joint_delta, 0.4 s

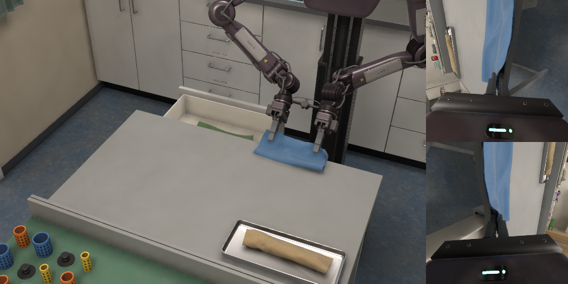R joints 45 34 -120 95 42 -61 -12, 433 -105 866, 75 -1 -66, 66 0 75, 4. L joints -2 19 -60 91 46 -37 -67, 437 59 868, 75 -1 -66, -66 1 -75, 3. Torso joints 904. Base. Camera 1917 357 2069, -71 -33 -62, -41 91 -1

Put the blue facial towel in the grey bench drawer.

R477590642623293462543497 L500515518603505365442497 B500500500
